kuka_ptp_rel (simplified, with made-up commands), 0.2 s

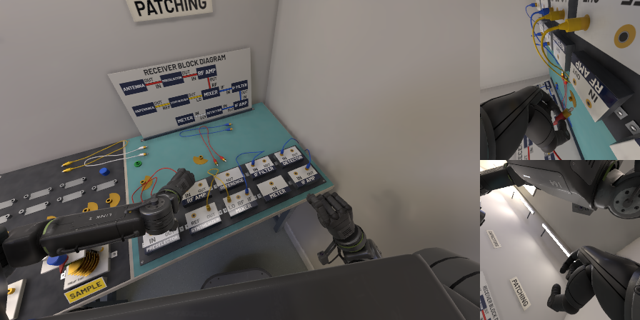R joints -50 11 16 135 157 -60 -154, 277 -187 1086, 91 42 8, -24 35 91, 12, tips 14 22 90, 14 57 91, 5 36 63, -8 34 55, -18 33 50. L joints 49 53 -92 129 -16 -66 23, 463 150 929, 70 42 -57, -51 86 0, 1, tips 15 -29 90, 16 -47 91, 6 -38 53, -9 -36 47, -18 -35 43. Torso joints 788. Base. Head -8 53. Camera 124 -10 1450, 59 -9 -80, -14 -99 0

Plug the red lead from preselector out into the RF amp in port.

L: PTP_REL {A1 -1.13, A2 -0.53, A3 -0.24, A4 -2.97, A5 -1.74, A6 2.16, A7 1.29}
L: GRIP(0.0)
